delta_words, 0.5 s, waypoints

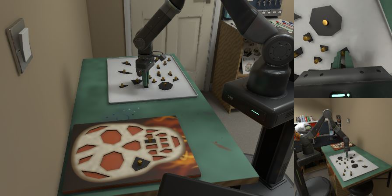R -9 547 1069, 0 100 0, -39 0 -92, 11. Base. Camera 571, 0 51 86, 100 0 0

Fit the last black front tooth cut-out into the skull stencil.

R right 1 up 25 near 9 ccw 2 close 11 B500500500
